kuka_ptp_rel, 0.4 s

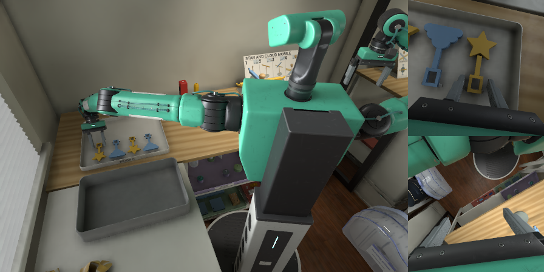R joints 131 71 -75 136 -38 113 -101, 260 -296 468, 0 -1 -100, 0 100 -1, 110. L joints 69 82 -111 44 110 -88 -19, 260 848 25, -46 -20 -87, -40 92 0, 46. Torso joints 635. Base. Camera -594 240 890, 75 5 -66, 9 -100 2

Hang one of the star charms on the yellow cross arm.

L: PTP_REL {A1 -0.17, A2 -0.19, A3 0.01, A4 -0.39, A5 0.15, A6 -0.13, A7 -0.22}
L: GRIP(0.0)
